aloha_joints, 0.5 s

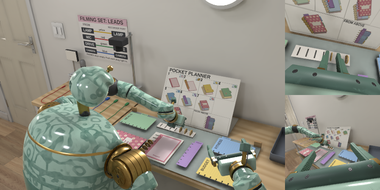R joints 5 43 54 120 -88 92 -71, 412 -394 1083, 67 74 -7, 74 -66 12, 110. L joints 108 4 -112 79 -149 83 75, 661 11 867, 65 12 -75, 18 -98 0, 22. Torso joints 228. Base. Camera -329 -786 1739, 60 64 -48, 71 -71 -7
[1.880, 0.068, -1.961, 1.370, -2.595, 1.443, 1.311, 0.20, 0.082, 0.744, 0.947, 2.093, -1.542, 1.598, -1.235, 1.00, 0.228, 0.000, 0.000, 0.000]

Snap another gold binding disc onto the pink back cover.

[1.864, 0.050, -1.945, 1.306, -2.541, 1.445, 1.261, 0.20, 0.082, 0.744, 0.946, 2.092, -1.541, 1.599, -1.235, 1.00, 0.228, 0.000, 0.000, 0.000]
